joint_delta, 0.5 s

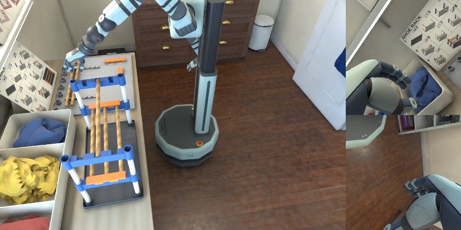R joints -10 3 3 29 36 63 6, -96 -347 557, -15 -52 -84, 96 12 -25, 81, tips 13 -10 103, 18 89 104, 3 90 105, -11 90 102. L joints 154 20 -18 101 -7 -6 -19, 566 393 1156, 13 1 -99, -98 -11 -13, 25, tips 12 -21 105, 20 -59 106, 6 -58 105, -8 -34 55. Torso joints 824. Base. Camera 213 1337 1854, -5 -67 -74, -100 8 0

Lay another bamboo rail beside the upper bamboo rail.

L346429623509550682599501t500500500i500500500m500500500r500500500 B500500500
